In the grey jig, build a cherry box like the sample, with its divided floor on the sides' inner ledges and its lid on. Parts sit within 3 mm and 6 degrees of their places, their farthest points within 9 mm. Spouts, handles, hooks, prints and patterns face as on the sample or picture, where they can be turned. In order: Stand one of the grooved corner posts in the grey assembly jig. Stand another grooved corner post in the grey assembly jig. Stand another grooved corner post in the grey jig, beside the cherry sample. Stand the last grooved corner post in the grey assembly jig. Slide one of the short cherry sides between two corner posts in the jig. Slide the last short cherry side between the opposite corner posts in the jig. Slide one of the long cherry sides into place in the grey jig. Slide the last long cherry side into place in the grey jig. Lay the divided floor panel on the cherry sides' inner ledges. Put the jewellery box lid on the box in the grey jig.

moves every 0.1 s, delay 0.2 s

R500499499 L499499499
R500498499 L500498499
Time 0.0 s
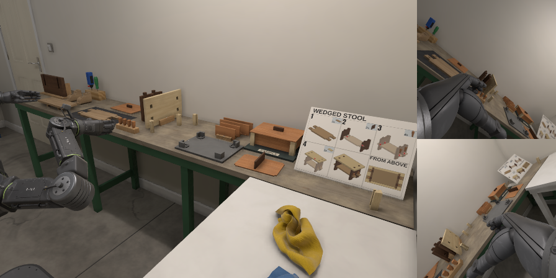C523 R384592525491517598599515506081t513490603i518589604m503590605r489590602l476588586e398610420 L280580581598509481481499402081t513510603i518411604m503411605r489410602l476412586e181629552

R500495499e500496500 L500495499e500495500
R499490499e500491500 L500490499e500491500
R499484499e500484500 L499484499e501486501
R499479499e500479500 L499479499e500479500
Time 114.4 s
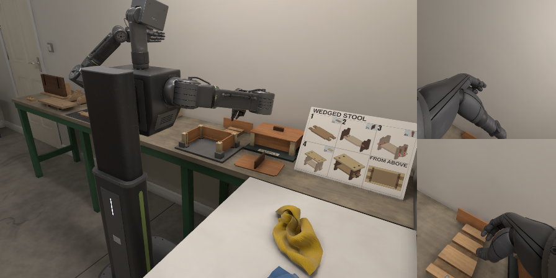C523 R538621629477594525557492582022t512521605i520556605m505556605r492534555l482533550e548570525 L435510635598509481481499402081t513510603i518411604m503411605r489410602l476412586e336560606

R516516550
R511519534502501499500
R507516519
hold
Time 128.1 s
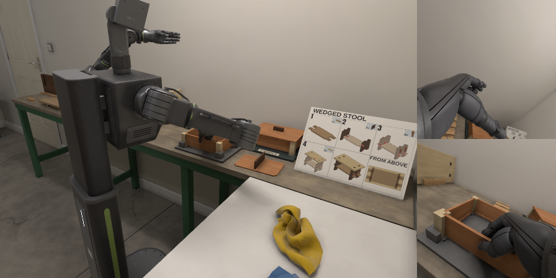C523 R490633570471591529550488586002t515531604i521546606m505545604r491535547l482535543e529587472 L455511602589509455455499411081t513510603i518411604m503411605r489410602l476412586e352560600

R499497499t500499499i499502499m500502499
R499494498t500499500i500503500m500503500
R500488498t499493499i500509499m500510500r500500501l500500501
R501481498t499489500i500512500m500513501r500499505l500498505
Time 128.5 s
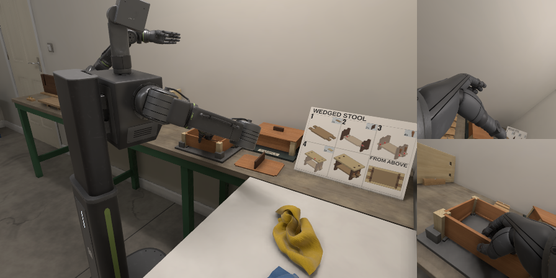C523 R489633570471591529550489586007t515529604i520549605m506547604r491535547l482535543e529586472 L455511602589509455455499411081t513510603i518411604m503411605r489410602l476412586e352560600

R506473497500497499500t499491500i500509500m500510501l500499504e509477499
R513469494498493498500r500499503l500499502
R525472488496487495500r500500502l501499502
R536478483495482492500t499500500r500500502l501499502
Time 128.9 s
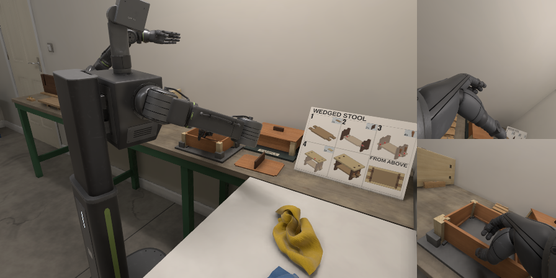C523 R491626569471592528548488587027t513519604i520559606m506559605r492534552l481533547e532581472 L455511602589509455455499411081t513510603i518411604m503411605r489410602l476412586e352560600

R542485480497479490500
R543489480500477489500r500500502
R541492480504477488500l500500501
R538494481507478488500
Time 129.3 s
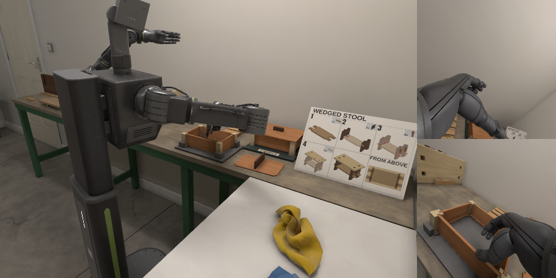C523 R502621564475595519528489595028t513519604i520559606m506559605r492534554l482532549e536569465 L455511602589509455455499411081t513510603i518411604m503411605r489410602l476412586e352560600

R536496481510478488500r500500501e504475476
R534498481512478488500e503472480
R534499482512479489500e503475482
R535499483512481489500e500497478
